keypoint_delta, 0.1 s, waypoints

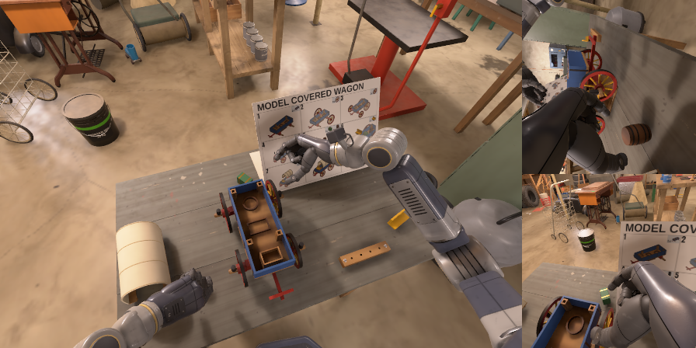R 66 511 387, -64 74 -21, -30 1 95, 41, tips 15 8 124, 15 85 125, 6 44 74, -10 40 66, -22 39 60. L -155 650 143, -12 77 63, -98 1 -21, 42, tips 15 -8 124, 15 -85 126, 6 -44 74, -10 -41 66, -22 -39 60. Base. Camera 731, 1 81 58, 100 -2 0

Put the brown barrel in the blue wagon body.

R500500501500501503501500494t500499500i500500500m500500500r500500500l501500499 L500502499503497503495499500t500500500i500500500m500500500r500500500l501500499 B500500500
